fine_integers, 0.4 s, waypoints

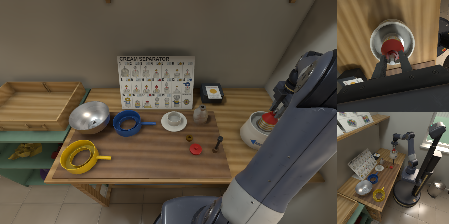R 456 -296 196, 0 1 -100, -100 -4 0, 32. Base. Head 0 48. Camera 20 153 680, 67 0 -74, 0 -100 0
45629,-29632,19633,-22643,21681,92,3156,0,0,0,31,8366

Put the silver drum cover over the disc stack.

45575,-29642,20130,-22651,21686,90,3699,0,3,0,42,8370
